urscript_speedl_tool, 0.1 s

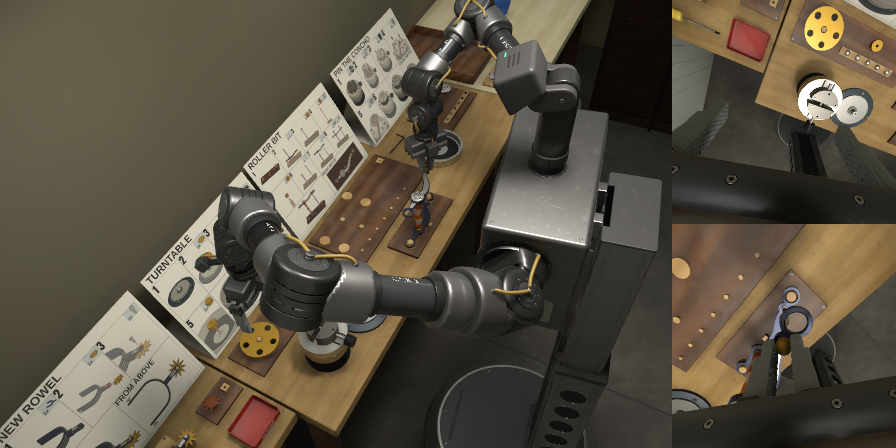R 117 1234 1271, 0 100 0, 91 0 42, 15. L -282 1031 700, 0 100 0, 36 0 93, 110. Base. Camera 2261, -9 75 66, 99 12 0

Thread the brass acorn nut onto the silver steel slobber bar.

speedl(in_tool([-0.009, 0.003, 0.000, -0.07, 0.03, 2.12]), a=5) # right
rq_move(255) # right
speedl(in_tool([0.000, 0.000, 0.000, 0.00, 0.00, 0.00]), a=5) # left
rq_move(0) # left
set_base([0.000, 0.000, 0.00])
